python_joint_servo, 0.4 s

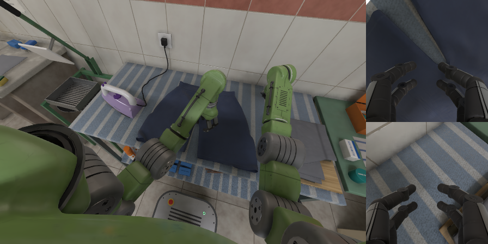R joints 3 25 58 21 8 -92 152, 739 -310 890, 44 -35 -83, -62 -79 0, 37, tips 18 -27 147, 18 27 147, -18 27 146, -18 -27 146. L joints -24 -9 86 41 73 -163 -31, 478 21 884, 0 0 -100, 62 79 0, 37, tips 19 27 146, 18 -27 147, -18 -26 147, -18 26 147. Torso joints 608. Base. Camera 102 19 1442, 53 15 -83, 27 -96 0
right.servo_j([0.045, 0.443, 1.011, 0.373, 0.133, -1.599, 2.659])
right.gripper.move(0.037)
right.move_thumb(0.018, -0.027, 0.147)
right.move_index(0.018, 0.027, 0.147)
right.move_middle(-0.018, 0.027, 0.146)
right.move_ring(-0.018, -0.027, 0.146)
left.servo_j([-0.420, -0.153, 1.503, 0.708, 1.273, -2.842, -0.540])
left.gripper.move(0.037)
left.move_thumb(0.019, 0.027, 0.146)
left.move_index(0.018, -0.027, 0.147)
left.move_middle(-0.018, -0.026, 0.147)
left.move_ring(-0.018, 0.026, 0.147)
torso.move(0.608)
base.move(0.000, 0.000, 0.000)

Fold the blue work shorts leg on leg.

right.servo_j([0.045, 0.440, 1.011, 0.374, 0.132, -1.597, 2.659])
left.servo_j([-0.418, -0.154, 1.502, 0.705, 1.259, -2.826, -0.555])
left.move_middle(-0.018, -0.027, 0.147)
torso.move(0.613)
